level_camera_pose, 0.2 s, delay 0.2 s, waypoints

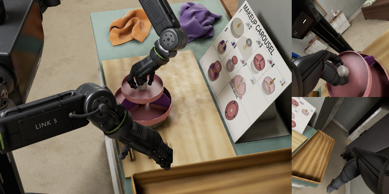R -3 828 651, 0 100 0, 100 0 -8, 81, tips 13 -10 103, 18 89 104, 3 90 105, -11 90 102, -24 88 86. L -14 1057 1135, 0 100 0, 98 0 20, 36, tips 13 -14 105, 20 -63 105, 5 -62 105, -9 -36 48, -19 -35 44. Base. Camera 1205, 0 70 71, 100 0 0
R499707413500600500600500492081t500500500i500500500m500500500r500500500l500500500 L497764534500600500598500520036t500500500i500500500m500500500r500500500l500500500 B500500500

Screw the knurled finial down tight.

L496764534500600500538500593041t500502500i500498500m500497500r500502506l501502505
